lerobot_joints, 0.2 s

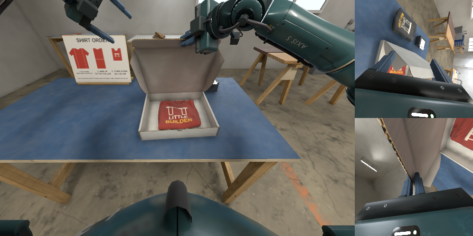R joints 101 36 -73 99 -109 51 -42, 582 -23 349, 71 59 -39, -45 -5 -89, 7. L joints 108 44 -69 75 -82 73 53, 612 199 385, 61 -50 -62, 5 -75 65, 93. Torso joints 289. Base. Head 0 42. Camera 113 0 423, 74 0 -67, 0 -100 0
{"right_j1.pos": 100.8, "right_j2.pos": 35.6, "right_j3.pos": -73.3, "right_j4.pos": 98.7, "right_j5.pos": -109.5, "right_j6.pos": 51.3, "right_j7.pos": -42.5, "right_grip.pos": 7, "left_j1.pos": 107.6, "left_j2.pos": 43.5, "left_j3.pos": -69.4, "left_j4.pos": 75.1, "left_j5.pos": -81.6, "left_j6.pos": 73.1, "left_j7.pos": 53.4, "left_grip.pos": 84, "t1.pos": 288.8, "forward.pos": 0.0, "left.pos": 0.0, "turn_left.pos": 0.0, "pan.pos": 0.0, "tilt.pos": 42.0}

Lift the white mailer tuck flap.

{"right_j1.pos": 97.7, "right_j2.pos": 37.1, "right_j3.pos": -73.7, "right_j4.pos": 102.5, "right_j5.pos": -121.5, "right_j6.pos": 45.8, "right_j7.pos": -38.8, "right_grip.pos": 5, "left_j1.pos": 107.6, "left_j2.pos": 43.5, "left_j3.pos": -69.4, "left_j4.pos": 75.1, "left_j5.pos": -81.6, "left_j6.pos": 73.1, "left_j7.pos": 53.4, "left_grip.pos": 84, "t1.pos": 288.8, "forward.pos": -0.1, "left.pos": 0.2, "turn_left.pos": 0.0, "pan.pos": 0.0, "tilt.pos": 42.1}
